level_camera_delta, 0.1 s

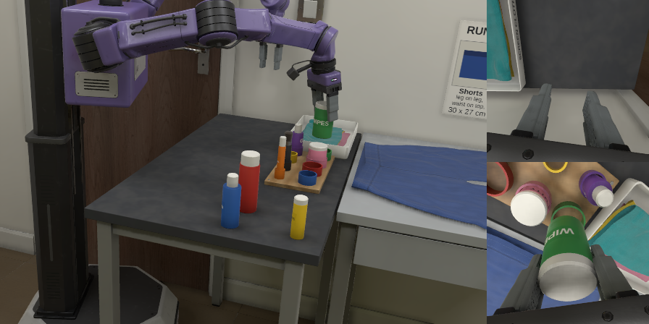R 254 371 1453, 18 98 9, -44 0 90, 55. L 108 305 1787, 0 100 0, -89 0 45, 40. Base. Camera 517, 2 34 94, 100 -7 0

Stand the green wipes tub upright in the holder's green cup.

R503535508500500499497 L500500500 B500500500
